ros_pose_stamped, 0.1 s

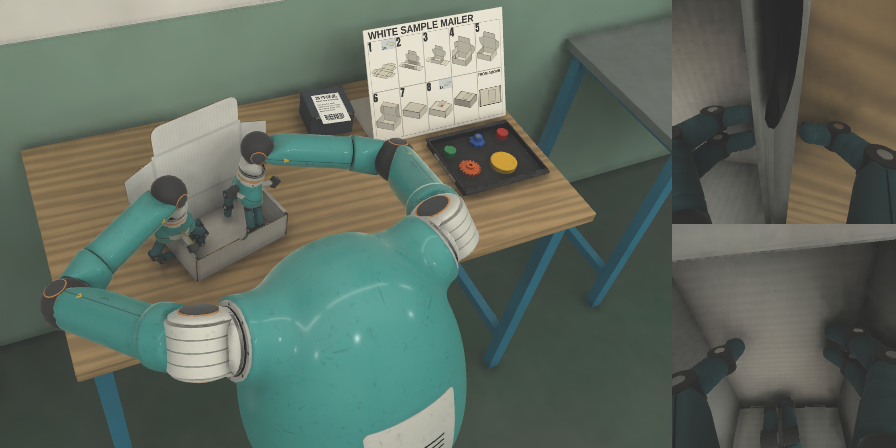R 488 -57 824, 3 18 -98, -100 -6 -4, 75, tips 0 -46 146, 12 46 147, -12 46 147. L 490 95 807, 12 -7 -99, -9 99 -9, 37, tips 0 21 128, 12 -34 135, -12 -31 130. Base. Camera -516 472 2123, 52 -42 -75, -54 -83 10
right_pose: {position: {x: 0.4878, y: -0.0570, z: 0.8239}, orientation: {x: -0.728, y: 0.680, z: 0.050, w: 0.076}}
right_gripper: {position: 0.0749}
right_thumb: {thumb_x: 0.0000, thumb_y: -0.0464, thumb_z: 0.1457}
right_index: {index_x: 0.0115, index_y: 0.0455, index_z: 0.1466}
right_middle: {middle_x: -0.0115, middle_y: 0.0457, middle_z: 0.1466}
left_pose: {position: {x: 0.4898, y: 0.0951, z: 0.8071}, orientation: {x: -0.047, y: 0.996, z: -0.040, w: 0.061}}
left_gripper: {position: 0.0369}
left_thumb: {thumb_x: 0.0000, thumb_y: 0.0214, thumb_z: 0.1282}
left_index: {index_x: 0.0115, index_y: -0.0339, index_z: 0.1352}
left_middle: {middle_x: -0.0115, middle_y: -0.0312, middle_z: 0.1304}
base: {forward: 0.0000, left: 0.0000, turn_left: 0.000}

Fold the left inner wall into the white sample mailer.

right_pose: {position: {x: 0.4874, y: -0.0579, z: 0.8125}, orientation: {x: -0.727, y: 0.680, z: 0.043, w: 0.085}}
right_gripper: {position: 0.0755}
right_thumb: {thumb_x: 0.0000, thumb_y: -0.0465, thumb_z: 0.1457}
right_index: {index_x: 0.0115, index_y: 0.0456, index_z: 0.1489}
right_middle: {middle_x: -0.0115, middle_y: 0.0456, middle_z: 0.1467}
left_pose: {position: {x: 0.4907, y: 0.0965, z: 0.8066}, orientation: {x: -0.047, y: 0.996, z: -0.040, w: 0.060}}
left_gripper: {position: 0.0140}
left_thumb: {thumb_x: 0.0000, thumb_y: 0.0104, thumb_z: 0.1232}
left_index: {index_x: 0.0115, index_y: -0.0199, index_z: 0.1322}
left_middle: {middle_x: -0.0115, middle_y: -0.0182, middle_z: 0.1264}
base: {forward: 0.0001, left: 0.0001, turn_left: 0.000}
